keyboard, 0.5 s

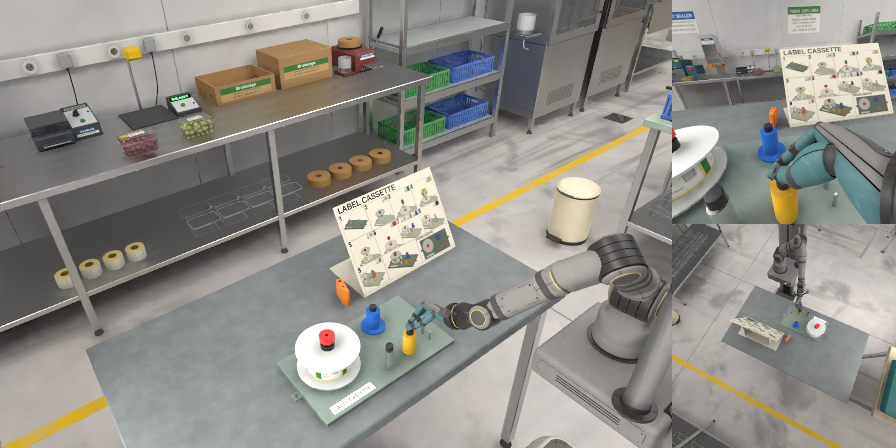R 154 951 940, -74 66 -11, -15 0 99, 0, tips 15 34 105, 15 41 105, 5 37 55. Base. Camera 1062, -2 55 83, 100 4 0

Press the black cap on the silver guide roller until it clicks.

> a45 f10 s42 thumb 0 -4 1 index -1 4 2 middle 0 0 1
